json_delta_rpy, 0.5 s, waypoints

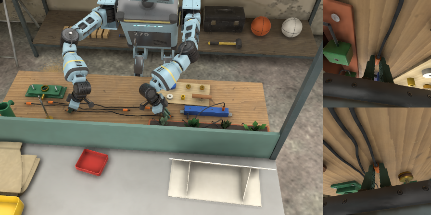R 636 -389 16, 0 -50 -87, 100 1 -1, 12. L 632 153 16, 0 50 -87, -100 -1 0, 12. Base. Camera 1728 220 1398, -64 -6 -77, -8 100 -1

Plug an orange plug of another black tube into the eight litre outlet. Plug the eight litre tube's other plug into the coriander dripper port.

{"right": {"position": {"x": -39.0, "y": 50.9, "z": 127.5}, "rotation": {"roll": 24.7, "pitch": -7.1, "yaw": -18.9}, "grip": 0.00}, "left": {"position": {"x": -31.8, "y": 2.2, "z": 116.2}, "rotation": {"roll": -24.9, "pitch": -7.3, "yaw": 18.7}, "grip": 0.00}, "base": {"forward": 0.0, "left": 0.2, "turn_left": 0.0}}
